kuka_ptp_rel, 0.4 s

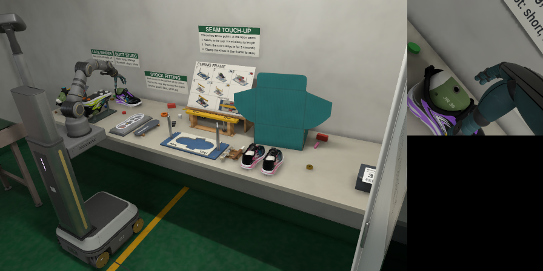R joints -12 37 12 74 -25 34 29, 626 195 156, 3 2 -100, 99 13 3, 81, tips 13 -12 102, 17 87 105, 3 89 105. Torso joints 502. Base. Camera -929 -1600 922, 72 49 -48, 53 -85 -7

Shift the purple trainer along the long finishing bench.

PTP_REL {A1 0.12, A2 1.18, A3 -0.91, A4 -0.94, A5 0.12, A6 0.97, A7 0.93}
SET_thumb({thumb_x 0.0, thumb_y -1.4, thumb_z -0.2})
SET_index({index_x 0.0, index_y 2.4, index_z -1.2})
